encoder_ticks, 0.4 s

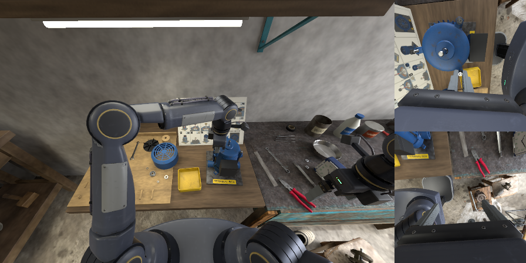R joints -28 -40 -24 114 -36 104 1, 173 -380 1172, 0 0 -100, 0 -100 0, 104. L joints -27 48 30 79 -34 78 -36, 413 -103 1077, -1 0 -100, -98 18 1, 9. Torso joints 561. Base. Camera 51 -4 1575, 69 -2 -73, -3 -100 0
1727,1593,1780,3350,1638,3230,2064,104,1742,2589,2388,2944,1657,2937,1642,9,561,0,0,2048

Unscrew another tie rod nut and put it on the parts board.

1727,1593,1780,3349,1638,3230,2064,104,1672,2565,2267,2944,1738,2906,2184,0,560,0,0,2048
